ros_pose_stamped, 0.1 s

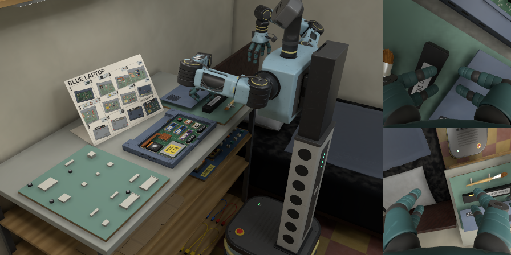R 303 -292 1042, 0 0 -100, 20 98 0, 95, tips 19 -55 131, 19 56 132, -19 56 132, -19 -56 132. L 454 -5 868, 0 0 -100, 87 50 0, 31, tips 19 24 109, 19 -23 110, -19 -23 110, -19 23 110. Base. Camera -412 1378 1740, 47 -70 -53, -83 -56 0
right_pose: {position: {x: 0.3029, y: -0.2922, z: 1.0416}, orientation: {x: -0.099, y: -0.995, z: -0.001, w: 0.000}}
right_gripper: {position: 0.0948}
right_thumb: {thumb_x: 0.0186, thumb_y: -0.0551, thumb_z: 0.1314}
right_index: {index_x: 0.0186, index_y: 0.0558, index_z: 0.1316}
right_middle: {middle_x: -0.0186, middle_y: 0.0558, middle_z: 0.1316}
right_ring: {ring_x: -0.0186, ring_y: -0.0559, ring_z: 0.1316}
left_pose: {position: {x: 0.4538, y: -0.0054, z: 0.8682}, orientation: {x: -0.502, y: -0.865, z: 0.000, w: 0.000}}
left_gripper: {position: 0.0307}
left_thumb: {thumb_x: 0.0185, thumb_y: 0.0241, thumb_z: 0.1095}
left_index: {index_x: 0.0186, index_y: -0.0228, index_z: 0.1099}
left_middle: {middle_x: -0.0186, middle_y: -0.0228, middle_z: 0.1097}
left_ring: {ring_x: -0.0186, ring_y: 0.0227, ring_z: 0.1098}
base: {forward: 0.0000, left: 0.0000, turn_left: 0.000}

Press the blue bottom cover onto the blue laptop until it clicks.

right_pose: {position: {x: 0.3148, y: -0.2903, z: 1.0358}, orientation: {x: -0.092, y: -0.996, z: -0.005, w: 0.001}}
right_gripper: {position: 0.0776}
right_thumb: {thumb_x: 0.0186, thumb_y: -0.0448, thumb_z: 0.1300}
right_index: {index_x: 0.0186, index_y: 0.0456, index_z: 0.1312}
right_middle: {middle_x: -0.0186, middle_y: 0.0456, middle_z: 0.1312}
right_ring: {ring_x: -0.0186, ring_y: -0.0456, ring_z: 0.1312}
left_pose: {position: {x: 0.4538, y: -0.0053, z: 0.8741}, orientation: {x: -0.502, y: -0.865, z: 0.000, w: 0.001}}
left_gripper: {position: 0.0343}
left_thumb: {thumb_x: 0.0185, thumb_y: 0.0258, thumb_z: 0.1095}
left_index: {index_x: 0.0186, index_y: -0.0253, index_z: 0.1100}
left_middle: {middle_x: -0.0186, middle_y: -0.0251, middle_z: 0.1098}
left_ring: {ring_x: -0.0186, ring_y: 0.0251, ring_z: 0.1099}
base: {forward: 0.0000, left: 0.0001, turn_left: 0.000}
